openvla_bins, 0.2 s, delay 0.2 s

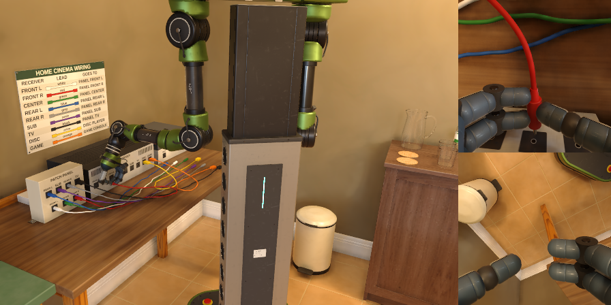R 328 -131 1860, -14 90 42, -77 17 -61, 23, tips 0 -20 129, 12 20 131, -12 19 130. L -491 136 1622, -8 89 45, -52 35 -78, 4, tips 0 10 126, 12 -11 131, -12 -10 130. Base. Camera 726, 3 -94 -33

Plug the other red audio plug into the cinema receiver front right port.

128 128 128 128 128 128 45 128 128 128 128 128 128 128 128 128 125 128 130 128 128 128 0 128 128 128 128 128 128 128 128 128 128 128 128
